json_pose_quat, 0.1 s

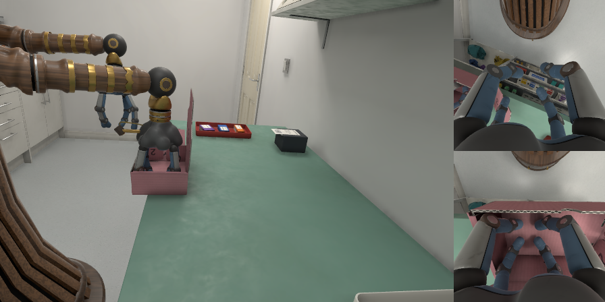R 512 -50 878, -1 -3 -100, 69 72 -3, 40, tips 0 -32 177, 29 0 176, 0 28 176, -30 0 177. L 319 241 957, 0 -23 -97, -89 45 -10, 114, tips 0 45 183, 31 0 178, 0 -88 183, -37 0 179. Base. Camera 586 -800 1266, 15 92 -36, 99 -13 9
{"right": {"position": [0.512, -0.050, 0.878], "rotation": [0.001, 0.371, 0.928, -0.017], "gripper": 0.040, "thumb": [0.000, -0.032, 0.177], "index": [0.029, 0.000, 0.176], "middle": [0.000, 0.028, 0.176], "ring": [-0.030, 0.000, 0.177]}, "left": {"position": [0.319, 0.241, 0.957], "rotation": [0.060, 0.516, -0.849, 0.098], "gripper": 0.114, "thumb": [0.000, 0.045, 0.183], "index": [0.031, 0.000, 0.178], "middle": [0.000, -0.088, 0.183], "ring": [-0.037, 0.000, 0.179]}, "base": [0.000, 0.000, 0.000]}

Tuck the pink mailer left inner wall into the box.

{"right": {"position": [0.511, -0.052, 0.864], "rotation": [0.000, 0.366, 0.931, 0.000], "gripper": 0.047, "thumb": [0.000, -0.034, 0.178], "index": [0.034, 0.000, 0.178], "middle": [0.000, 0.033, 0.178], "ring": [-0.033, 0.000, 0.178]}, "left": {"rotation": [0.061, 0.516, -0.849, 0.097], "gripper": 0.088, "thumb": [0.000, 0.037, 0.179], "index": [0.037, 0.000, 0.179], "middle": [0.000, -0.068, 0.184]}}
